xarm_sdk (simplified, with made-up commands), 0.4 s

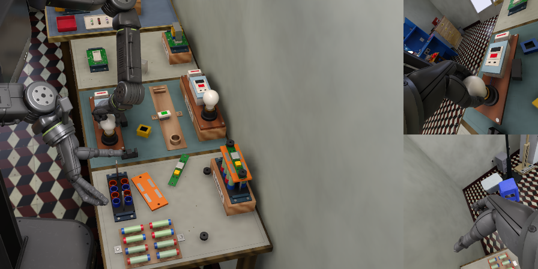R 426 -429 529, 92 0 -39, -19 -88 -44, 81, tips 13 -10 103, 18 89 104, 3 90 105, -11 90 102, -24 88 86. L 313 161 98, 0 0 -100, 92 -40 0, 46, tips 17 -9 104, 20 -67 105, 4 -67 106, -9 -36 47, -18 -35 43. Base. Camera 565 -1099 1339, 3 70 -71, 100 2 6
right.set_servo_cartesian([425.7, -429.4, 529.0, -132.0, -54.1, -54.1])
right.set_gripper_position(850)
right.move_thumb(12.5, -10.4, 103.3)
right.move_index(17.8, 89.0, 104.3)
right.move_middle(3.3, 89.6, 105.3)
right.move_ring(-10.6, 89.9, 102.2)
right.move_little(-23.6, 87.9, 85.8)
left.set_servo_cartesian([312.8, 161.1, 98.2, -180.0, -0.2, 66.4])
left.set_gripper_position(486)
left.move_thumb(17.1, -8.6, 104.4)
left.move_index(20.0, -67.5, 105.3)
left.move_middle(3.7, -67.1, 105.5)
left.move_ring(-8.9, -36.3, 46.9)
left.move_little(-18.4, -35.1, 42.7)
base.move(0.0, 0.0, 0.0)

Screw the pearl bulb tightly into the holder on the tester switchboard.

right.set_servo_cartesian([425.2, -429.6, 529.0, -131.9, -54.1, -54.1])
left.set_servo_cartesian([312.8, 160.2, 99.6, -180.0, -0.2, 68.6])
left.set_gripper_position(551)
left.move_thumb(17.5, -5.9, 104.4)
left.move_index(19.4, -71.3, 105.4)
left.move_middle(3.7, -70.8, 105.7)
left.move_ring(-9.1, -36.5, 46.6)
left.move_little(-18.0, -35.0, 42.7)
